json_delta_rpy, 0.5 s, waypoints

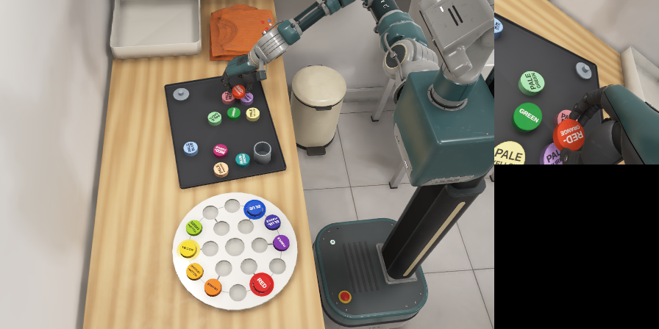R 457 -435 68, 0 -1 -100, 96 -27 0, 38, tips 15 19 124, 24 72 125, 6 72 125, -10 40 61, -21 40 55. Base. Camera 532 599 1232, -5 -54 -84, -99 11 -1

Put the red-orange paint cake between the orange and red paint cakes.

{"arm": {"position": {"x": 13.7, "y": 129.4, "z": 12.6}, "rotation": {"roll": -0.1, "pitch": 0.0, "yaw": 10.9}, "grip": 0.24, "thumb": {"thumb_x": 1.0, "thumb_y": 13.5, "thumb_z": -2.0}, "index": {"index_x": -0.9, "index_y": -7.1, "index_z": -1.5}, "middle": {"middle_x": -0.1, "middle_y": -5.1, "middle_z": -1.5}, "ring": {"ring_x": 0.1, "ring_y": 0.9, "ring_z": -4.1}, "little": {"little_x": -0.3, "little_y": 0.8, "little_z": -3.3}}}
